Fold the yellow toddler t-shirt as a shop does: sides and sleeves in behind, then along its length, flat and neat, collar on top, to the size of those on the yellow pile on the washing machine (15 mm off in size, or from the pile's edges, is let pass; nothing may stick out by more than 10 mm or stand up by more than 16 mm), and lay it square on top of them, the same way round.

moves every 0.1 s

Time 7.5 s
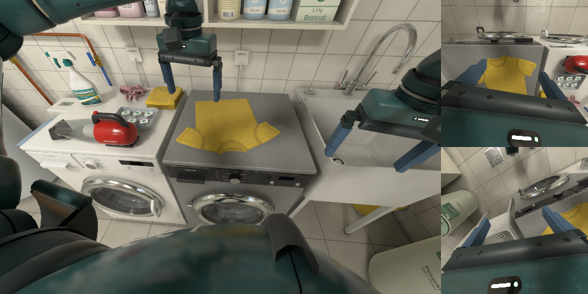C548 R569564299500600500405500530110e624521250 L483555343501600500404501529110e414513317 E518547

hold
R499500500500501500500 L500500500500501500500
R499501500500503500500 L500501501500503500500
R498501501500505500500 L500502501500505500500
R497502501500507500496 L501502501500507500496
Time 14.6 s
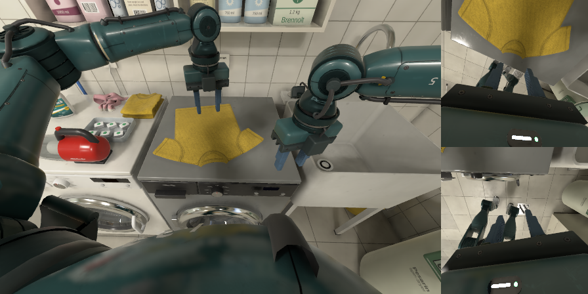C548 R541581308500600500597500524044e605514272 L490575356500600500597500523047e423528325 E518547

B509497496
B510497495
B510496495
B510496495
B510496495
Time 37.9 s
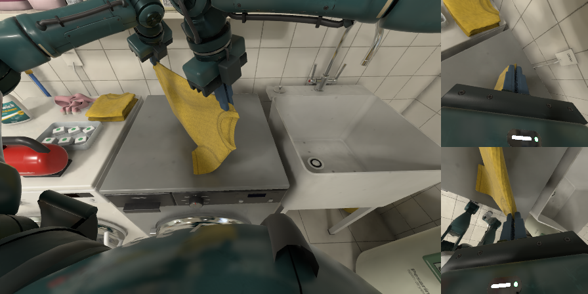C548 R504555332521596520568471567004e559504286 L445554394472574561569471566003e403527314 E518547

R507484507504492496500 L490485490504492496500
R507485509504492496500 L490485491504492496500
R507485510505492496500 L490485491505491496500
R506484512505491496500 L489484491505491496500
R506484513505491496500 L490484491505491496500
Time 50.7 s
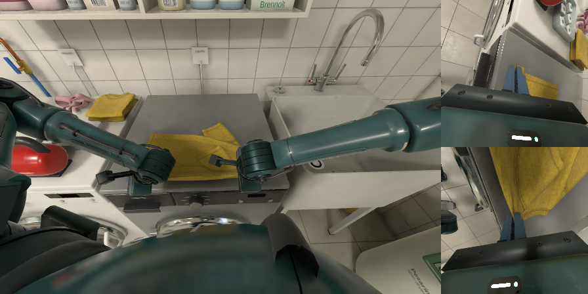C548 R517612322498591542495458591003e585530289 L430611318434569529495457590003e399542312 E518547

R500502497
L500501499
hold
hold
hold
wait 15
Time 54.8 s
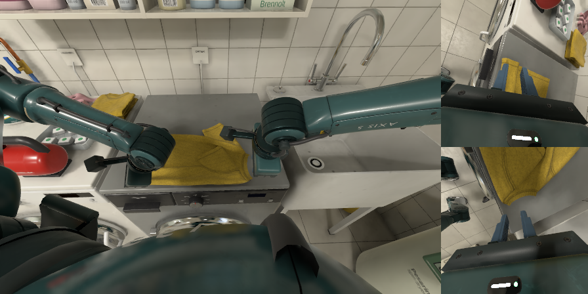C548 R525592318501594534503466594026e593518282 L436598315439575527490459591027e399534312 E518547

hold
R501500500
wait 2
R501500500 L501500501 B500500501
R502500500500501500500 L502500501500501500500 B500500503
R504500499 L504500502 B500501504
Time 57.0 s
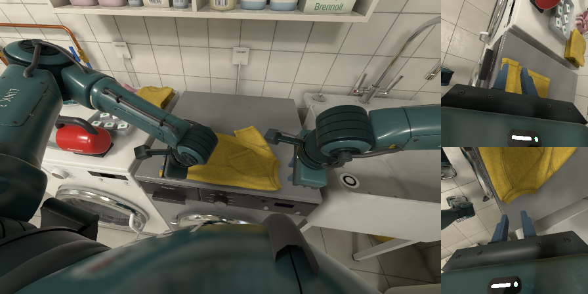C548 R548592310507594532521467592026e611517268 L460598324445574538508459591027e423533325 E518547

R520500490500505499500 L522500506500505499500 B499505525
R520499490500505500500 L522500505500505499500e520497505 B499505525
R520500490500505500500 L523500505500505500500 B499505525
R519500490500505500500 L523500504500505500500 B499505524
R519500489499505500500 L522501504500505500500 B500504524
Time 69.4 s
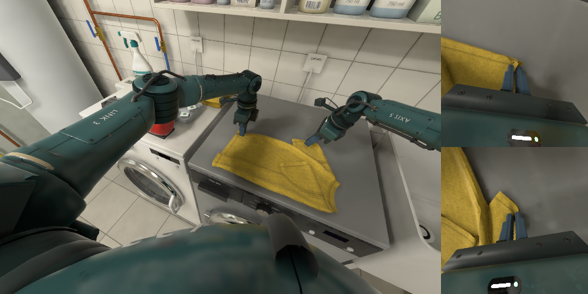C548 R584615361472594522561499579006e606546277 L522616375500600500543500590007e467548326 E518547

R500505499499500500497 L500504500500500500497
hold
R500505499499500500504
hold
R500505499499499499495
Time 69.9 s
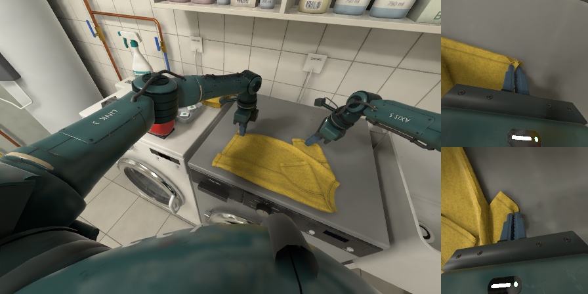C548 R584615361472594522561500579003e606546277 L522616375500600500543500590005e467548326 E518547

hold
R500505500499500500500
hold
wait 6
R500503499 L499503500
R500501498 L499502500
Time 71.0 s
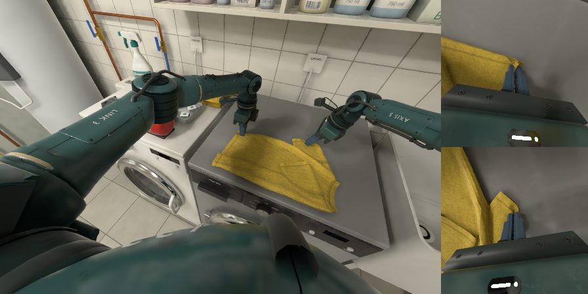C548 R584615361473594521561500579002e606546277 L522616375500600500544500590005e466548326 E518547

R501499496500500499500 L499500499501500500500
R501495495501500499500 L499498498
R500491495501500499500 L498496497501500499500
R500488494501500499500 L498495497502500499500
R500487493502500499500 L498494497502500499500
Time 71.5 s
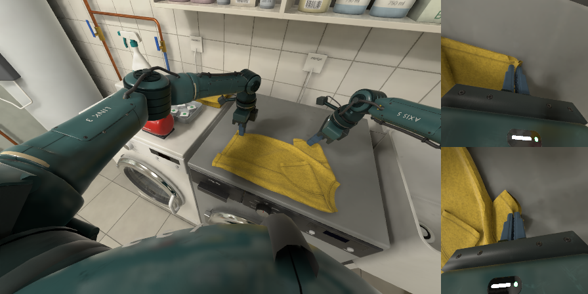C548 R584612358474594523561498579002e609543274 L521615374501600502543497590004e462546327 E518547

R500486492502499498500 L498493496502500499500
R499486491502499498500 L498492496503500499500
R498485491502500498500 L498493496503500498500
R497485491502500498500 L498493496503500498500
R497484491503500498500 L498493496503500498500
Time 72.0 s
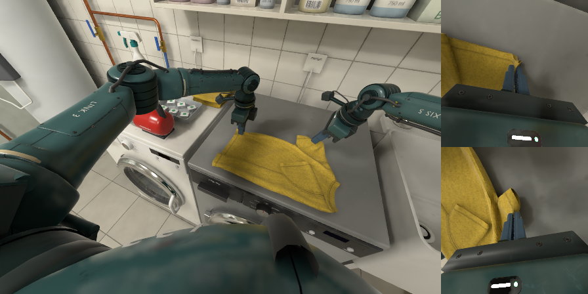C548 R583604353478594526561492579002e615537268 L520611371504600507543492590004e455543329 E518547

R496483490503499498500 L498493495504500498500
R496482490504499498500 L497493495504500498500
R495481489504500498500 L497492496504500498500
R495481488504500497500 L498492495505500498500
R495481488504500497500 L498493495505500498500
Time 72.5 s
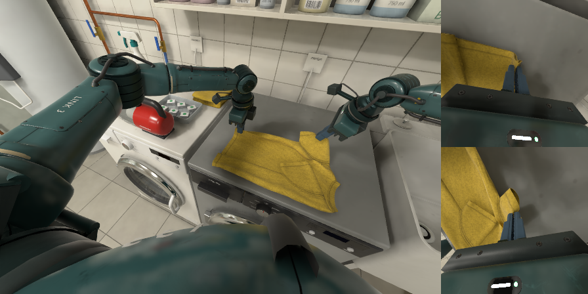C548 R581594347482593533560484579002e619531262 L519607369507599515543483589004e448540329 E518547

R494483488504500497500 L498494495505500498500
R494485488504499497500 L497495496505500497500
R494487487505499497500 L498495495506500497500e486492499
R494491487505500497500 L497496495506500497500
R494495487505500497500 L498497495506500497500
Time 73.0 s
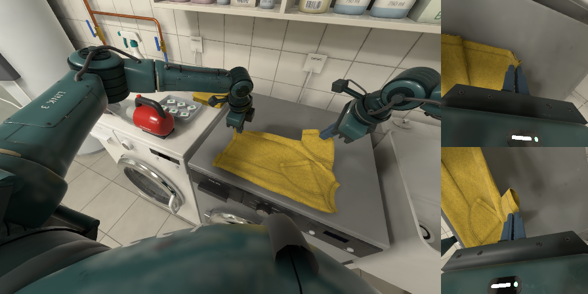C548 R578587341486590540558474577002e623527255 L518604367511596524542473587004e441537329 E518547

R494498487505499497500 L498500496506500497500
R494499487505499497500e504495490 L498500496506500497500
R494501486506499497500 L498500495506500497500
R494501486506499497500 L497500495507500497500
R494502487506500497500 L498500496507500497500
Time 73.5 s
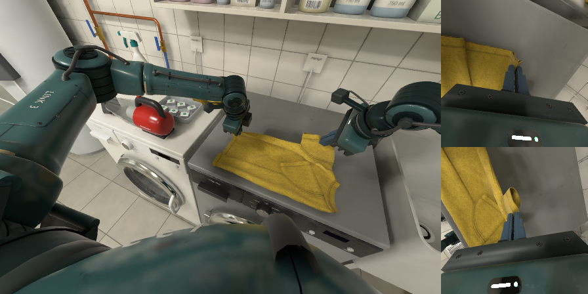C548 R575586333491586550555462574002e626525249 L516604364517592536540460583004e436537328 E518547

R495502489505500497500 L499500497506501497500
R495503491504499497500 L499500497504501497500
R496503492504499498500 L499500497504500498500
R497503493503500499500 L499500498503500499500
R498502495502500499500 L499501499502500499500
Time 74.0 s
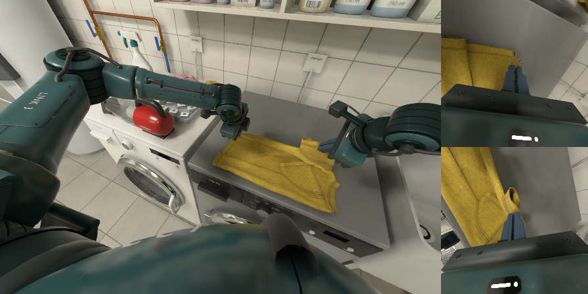C548 R572588329494582557553454571002e627527246 L516604362521587544538452579004e432537328 E518547

hold
hold
hold
L500500500501500500500
hold
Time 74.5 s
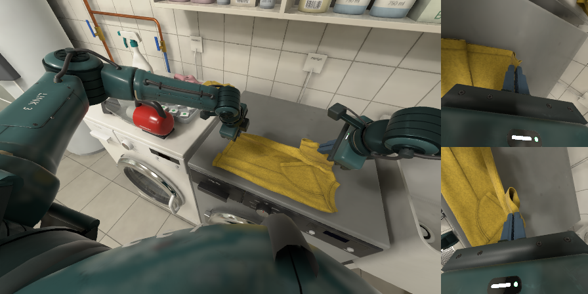C548 R572588328495582557553453571002e627527246 L516604362522587545538450578004e432538328 E518547

hold
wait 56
R500501499501500500500 L500500499
R499502498 L500500499501500499500
R498503496501499499500 L500500499502500499500
R498504495502499499500 L499501499502500499500
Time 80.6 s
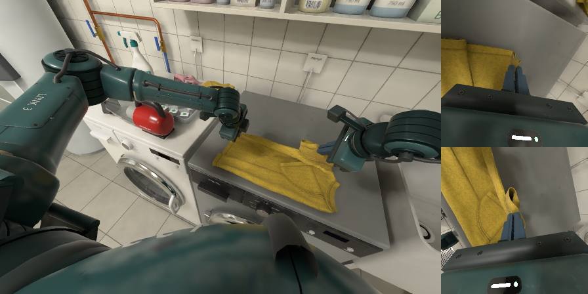C548 R572589327495581558552452571002e628528246 L516604362522586546538449577004e431538327 E518547

R497506494502499499500 L499501498503500499500e499499500
R496507494502499499500 L499501497504500498500e498500500
R496508494503498499500 L499502498504500498500
R496509493503498499500 L499503499503500498500
R497509493502499499500 L500501498503500498500
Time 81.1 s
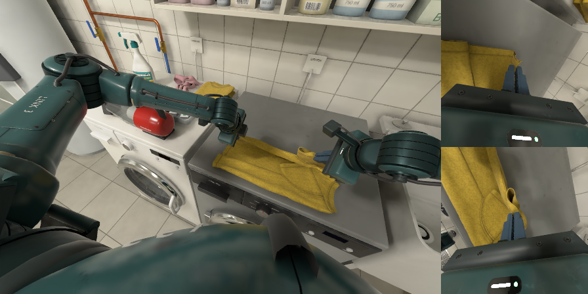C548 R570593324495579562550448570002e629531245 L515606361524583551536444574004e430540327 E518547

R497509494502499499500 L500501498504499498500
R496509494503499499500 L499502499504500498500
R496509494503499499500 L499503499504500498500
R497510494503498499500 L499503499503500498500
R497510495 L500503499503500499500
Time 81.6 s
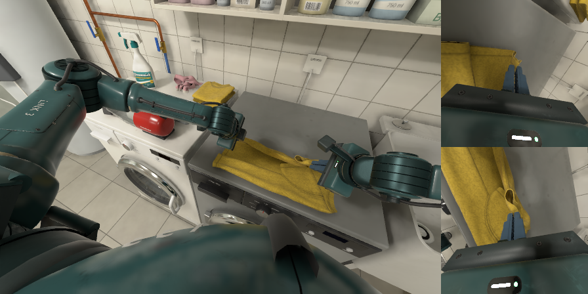C548 R568598321495575565547444568002e629535244 L515607360527578556534437570004e428542327 E518547

R497511495502499499500 L500503499503500499500
R497511495503499499500 L500503499504500498500
R497511495503499499500 L499504499503500498500
R497512495503499499500e500507501 L499504499503500499500
R497512495 L500504500503500499500e499503500
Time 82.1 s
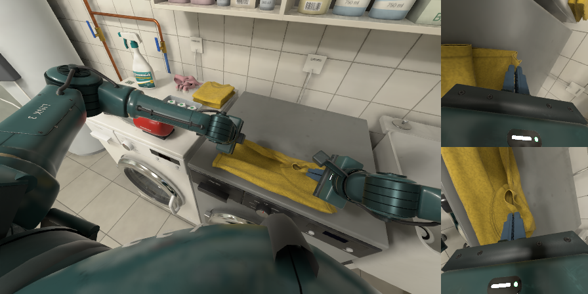C548 R567604318495572569545440566002e629539244 L515609360529574561532433567004e428544326 E518547

R497512496502499500500 L500504500503500498500e500502500
R497510496502499500500 L500502500503500498500
R498509497502499499500 L499503499
R499506498502499499500 L500502500501500500500
R499505499 L500503500501500500500
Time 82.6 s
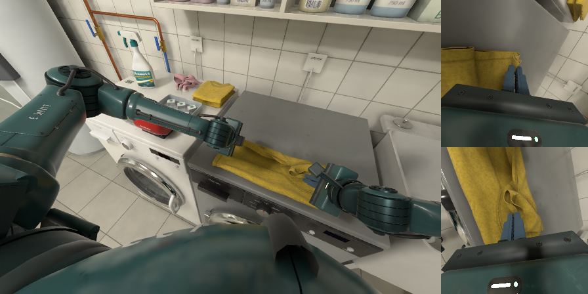C548 R566608317495570571543437565002e629543244 L515609359530571564531430564004e428544326 E518547

R500503499
hold
R500500500
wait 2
R499500499
R497500499499499500500
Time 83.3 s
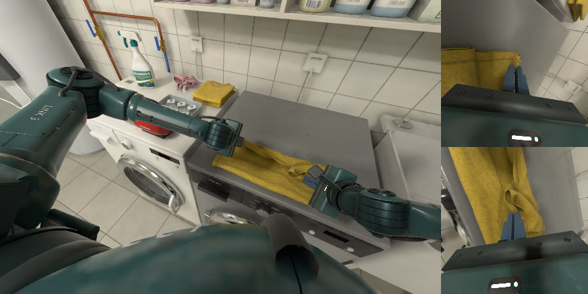C548 R565609316495570571543437565002e629543244 L515610359531571564531429563004e428545326 E518547

R495500498498498501500
R495500498498497501500
R494500497498497501500
R494501497497497500500
R494501497497497500500
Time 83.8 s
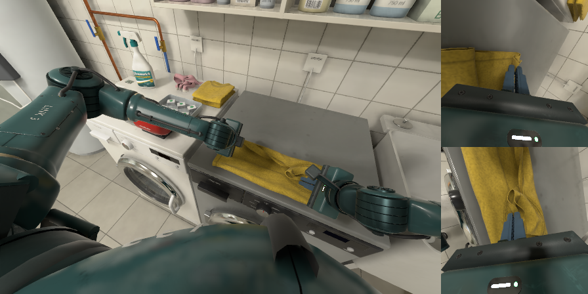C548 R562609315491573568541440569002e629542245 L515610360530570564531429563004e428545326 E518547

R494501497497497501500
R494500497497497501500
R494500498498498501500
R495500498498498500500
R496501498498498500500
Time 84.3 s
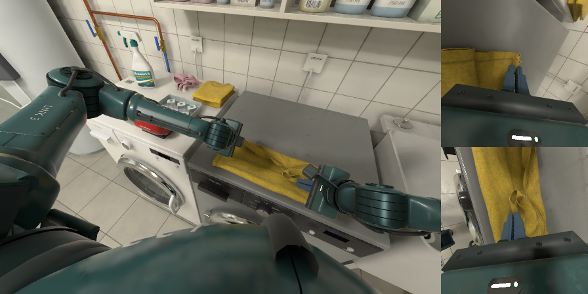C548 R559609314487575564538444574002e628541246 L515610359530571564531429563004e428545326 E518547

hold
hold
hold
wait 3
R500500500500500500522 L500500500500500500520
hold
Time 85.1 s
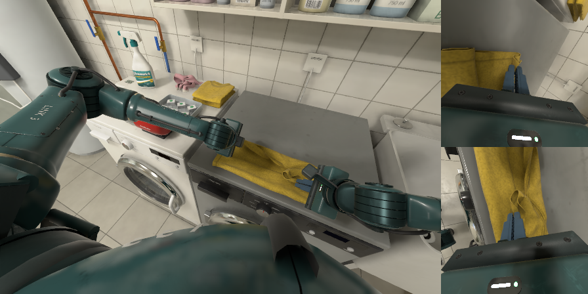C548 R559609314486576563538445575004e628541247 L515610359530571564531429563008e428545326 E518547

hold
hold
hold
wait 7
R500499500499500500500 L500500501499500500500
R501499501498500501504 L501500501497500501504
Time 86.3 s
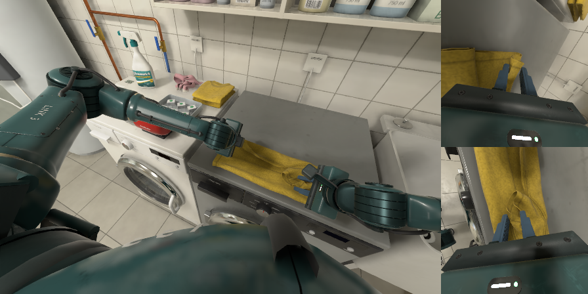C548 R559609313486576563538445575024e628541247 L515610359531571564531429564024e428545326 E518547

R502499503496501501500 L501500502494500503500
R502500503494501501508 L501500503492500504504
R502500503493501502500e497487507 L501500503491500504500e503495502
R502499504492501502503e499490504 L501500503489500505503e509490502
R502499504491501502500e496488507 L501500503488500506500
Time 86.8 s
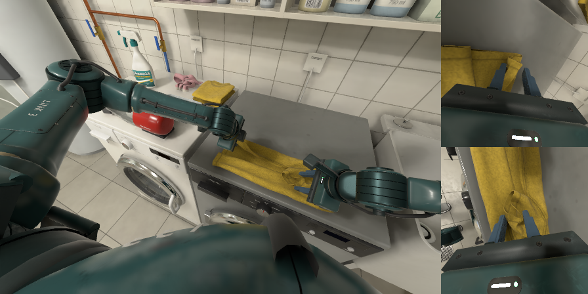C548 R560609315485581556540453579035e627536249 L515610361526580554534440572035e430541327 E518547

R502500503490501503500e495487508 L502499503488500506500
R501500502490501503500 L501501501488500506500
R501498502491501503500 L501499502488500506500
R501500501490501504500 L500501500487500506500
R500501500490501504500 L500501500487500506500
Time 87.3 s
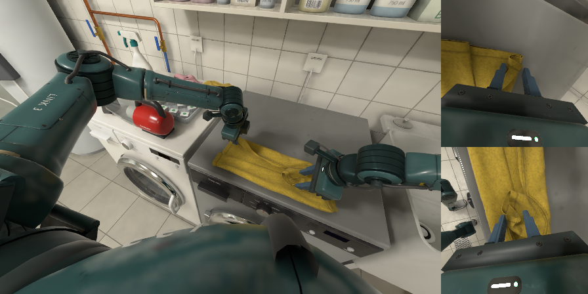C548 R560609316480590539544472586035e625531252 L516610362516593532540464584035e436538328 E518547

R499502500490501504500 L499501499487500507500
R499502500490502504500 L499502498487500507500e517499502
R499502500490502505500 L499502498487500506500
R498502499490501505500 L499502498488500506500
R498503499491501504500 L498502497489500506500
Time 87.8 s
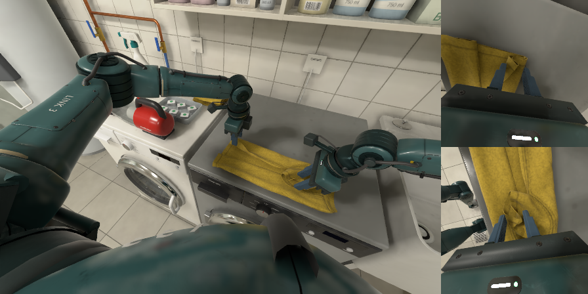C548 R559611316473594523547492588035e623531255 L515612361505599509543490590035e445540329 E518547

R498502499493501503500 L499501497490500505500
R497502498494501503500 L498502496492500504500
R496501498495501503500 L498502495493500504500
R495500497495501503500 L497501494493500503500
R495500495496500503500 L496501492494500503500
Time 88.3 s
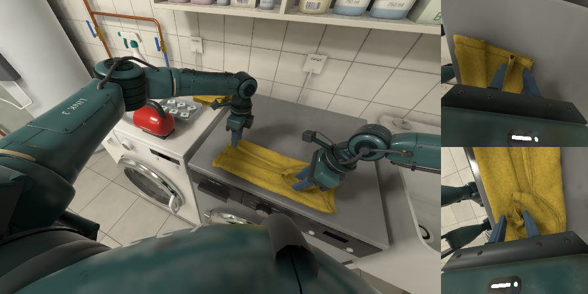C548 R558611315468594513549505587035e622533257 L514612359497600493543507590035e450542329 E518547

R495501494496500502500 L495501491495500503500
R494501493497501502500 L495501490495500503500
R494501494497501502500 L495500490496500502500
R494500494 L495500490497500501500
R494500494498501501500 L495500490498500501500
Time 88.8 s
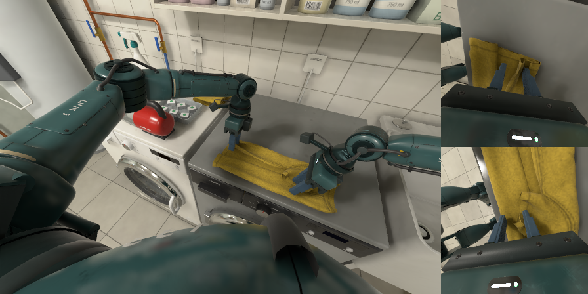C548 R555612312464593508549512586035e622533258 L512613353493599485543516589035e449543329 E518547

R493500494498501501500 L495501490
R493501493498501501500 L495500490e491494500
R493501493e499497501 L495500490
R493500493499501501500 L495500490
R493500494 L495500490
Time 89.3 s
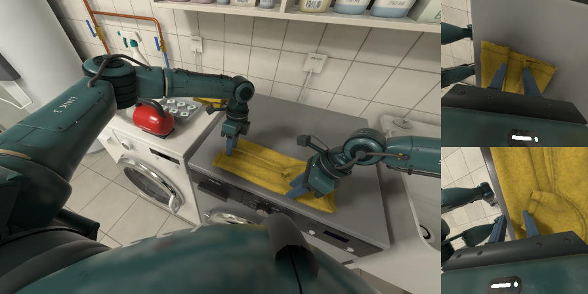C548 R551611308463593506551515585035e622532258 L509612348493599485543517589035e445541329 E518547

R493500494 L495500491
R494500494499500500500 L496500492
R496500495 L497499493
R497499495500501500500 L497499494
R498496495 L497497495501500499500
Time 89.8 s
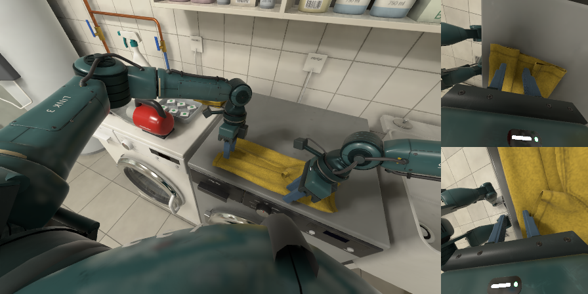C548 R548611305463593505551516584035e622532258 L507612344493599485543517589035e442540329 E518547

R499493496501501500500 L497494496
R499490497502501499500 L496490497502500499500
R500488498503501498500 L496489498503500499500
R500488498 L497489499503500499500
R500490498502501499500 L498490499502500499500
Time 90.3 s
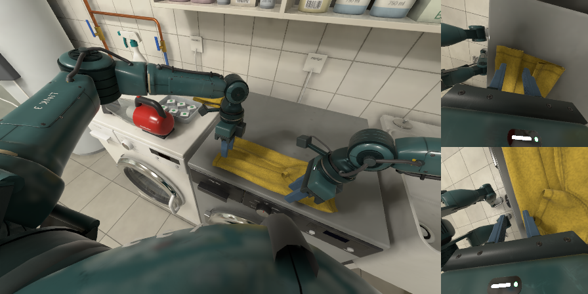C548 R548606303465593509553512584035e623529256 L505607342495599489543512589035e438537328 E518547

R501493499 L498493500501500499500
R501495499501500499500 L498495500501500499500
R500497500
L500499500
hold
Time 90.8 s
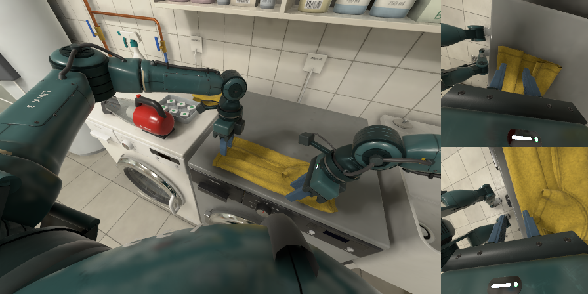C548 R548604303466593511553510584035e623527255 L504605342496599491543510590035e436536328 E518547

hold
R500499501500501499500 L500500500500498500500
R501499503500502499497 L500499500500496500503
R501499504499502498500 L499499499500493500500
R501499505499502497495 L499499499500491499500
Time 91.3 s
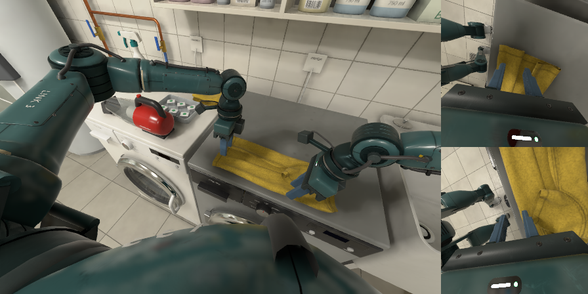C548 R548603304468594511556509583028e622527256 L504605342497599490536510593038e435536328 E518547

R501498507499503496500 L499498498501488499500e495496499
R502498508499504496497 L499498498501486499500
R502498508499504496500 L500498498501485498500
R502498509499505496496e492492509 L499499498500485498500
R501499509499505496500e491492510 L499499498500485498500
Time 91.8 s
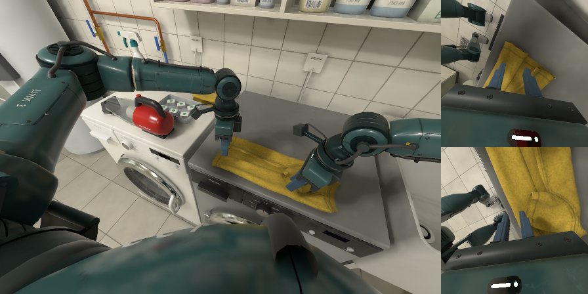C548 R549602309476596511562507578021e619524261 L504604341502600491511508599038e432535327 E518547

R501500508498504496500 L499499498501485498500
R502500507498504496500 L499499498501484498500
R502499507499504496495 L499499499501484498503
R501499507499505496500 L499499498501484498500
R501500507498505497500 L499499498502484498500e493496498
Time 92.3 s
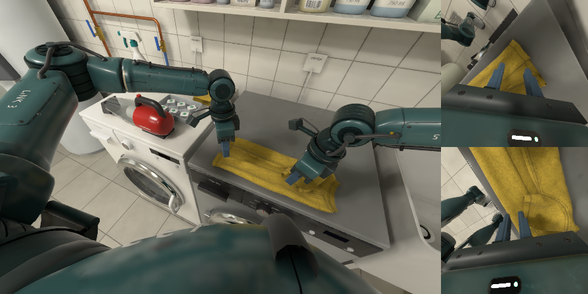C548 R550602312484598510569504572016e615521265 L503603340508600495482506598041e428535326 E518547

R501500507498504497500 L499499498502484497500
R501500507498504496496 L500500498502484498500
R500500506498505496500 L499500498502484498500
R500501506498505497500 L499500498502484498500
R501502506498505497500 L499500499502483497500
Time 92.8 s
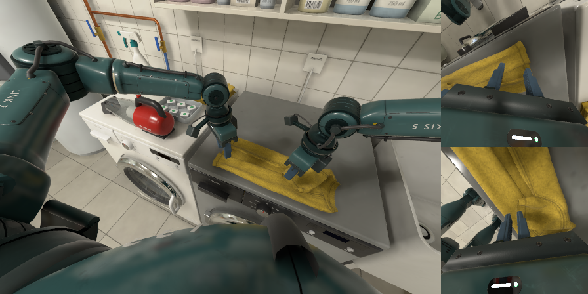C548 R550602316490599507575503566012e610520270 L503603339513599502454504589041e424534325 E518547

R501502506498504497497 L499501498502483498500
R500503506498505497500 L499501498502483498500e497498499
R500504505498505497500 L500501498503483498500
R500505505499505497500 L499502498504482498500
R500505505498505498500 L499502498504482498500
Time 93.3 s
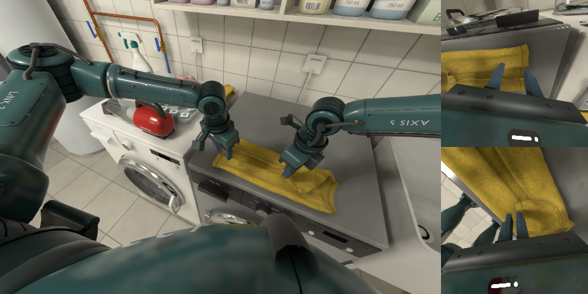C548 R550605319496600504581501559009e606521274 L503605338514598512428502570041e422535325 E518547

R500505505498505498500 L499501498504482498500
R500505505498504498503 L499502498504483498500e502497500
R500505504499504498503 L499502499503485499500
R500504503499504498496 L500501499503487499500
R500503502499503499500 L500500499502490499500
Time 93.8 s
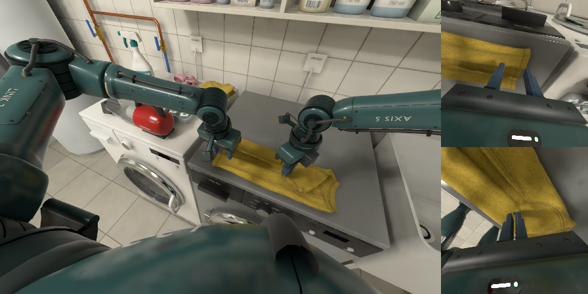C548 R550607321500600501585500552006e603521277 L502605337512597522412500547041e423533325 E518547

R500502502499502499500 L500501499501493500500
L500501500
L500501500501499500500
R500500500
hold
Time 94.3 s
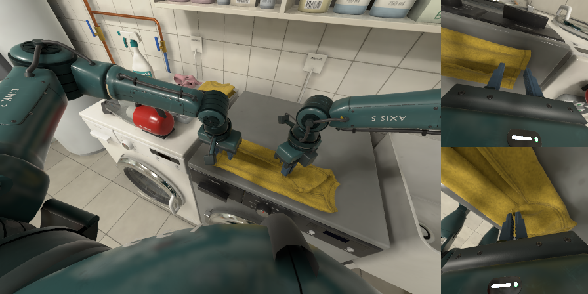C548 R550607321500600500586500551006e602522278 L502605337511597524410500543041e423534325 E518547

hold
R500502500
R499504500
R499505500
R499505500
R499506499
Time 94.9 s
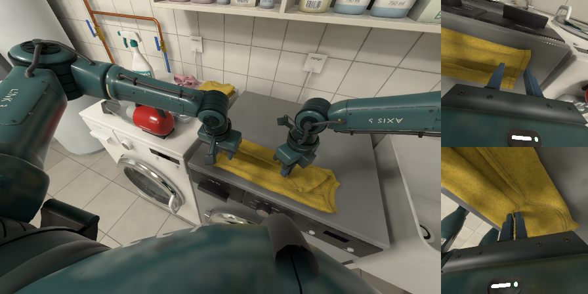C548 R550609321500600500586500551006e602523278 L502605337511597524410500543041e423534325 E518547

R499506499
R499506499
R500506500
R500506500500499501500
R499506500
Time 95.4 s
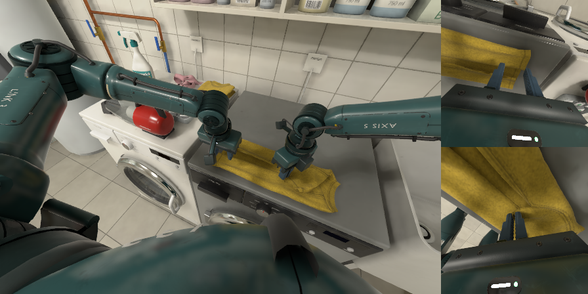C548 R550612321500600500585500552006e601525279 L502605337511597524410500543041e423534325 E518547

R499506500500500500500
R499506500
R499506499
R499506499
R499505500
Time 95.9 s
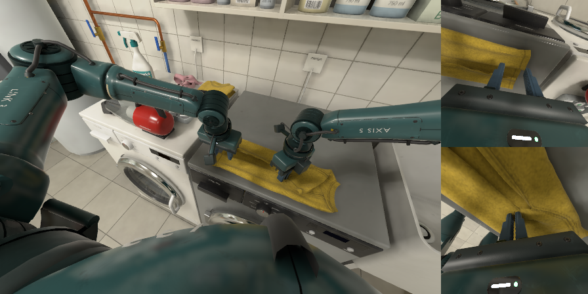C548 R549615321500600500585500552006e601526279 L502605337511597524410500543041e423534325 E518547

R500500500
hold
hold
hold
hold
hold
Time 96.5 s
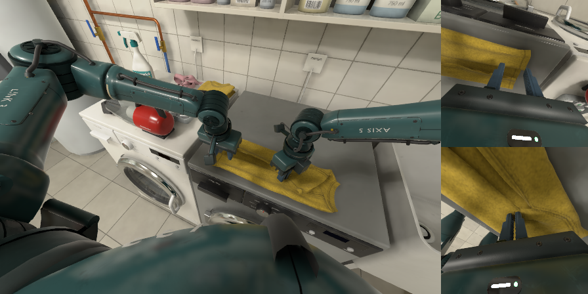C548 R549615321500600500585500552006e601526279 L502605337511597524410500543041e423534325 E518547

R500497501
R499493502500501500503
R498489504500502500500
R498485506500504500505
R497485508500506501500
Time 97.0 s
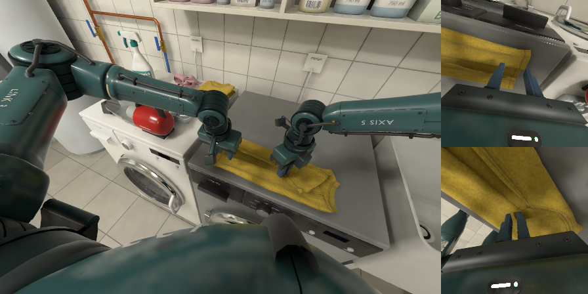C548 R549610323500600500588500548011e600524279 L502605337511597524410500543041e423534325 E518547

R495487510500507501503
R493490513500509500500
R491492515500512500504
R490494517501514500500
R490495518501516500503
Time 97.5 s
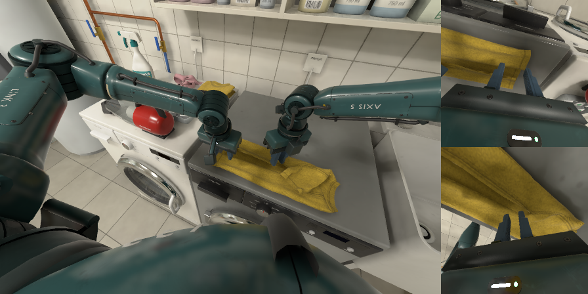C548 R545605329499600500595501532018e596523282 L502605337511597524410500543041e423534325 E518547

R489495519502518500500
R487496520502518500504
R486496521502518500500
R486497521502518500503
R485498520502517500500
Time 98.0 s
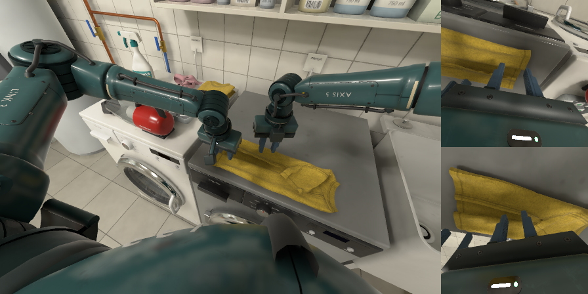C548 R537603341500600504600500496028e586524287 L502605337511597524410500543041e423534325 E518547

R485499518502515500503
R485499517501513500500
R485499517501511500500
R484500516501510500500
R484502515501509500505
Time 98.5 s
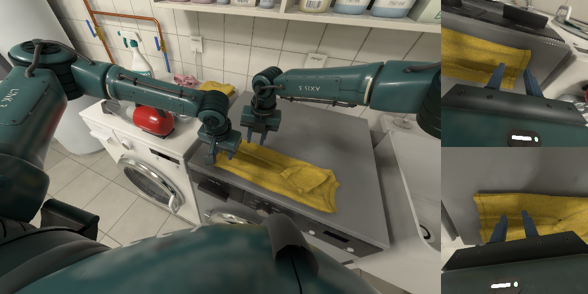C548 R529603350501600505597500474035e574527291 L502605337511597524410500543041e423534325 E518547

R484503515501509500500
R483503515501508500500
R482504514501508500500
R482505513501507499503
R484505512501505499500
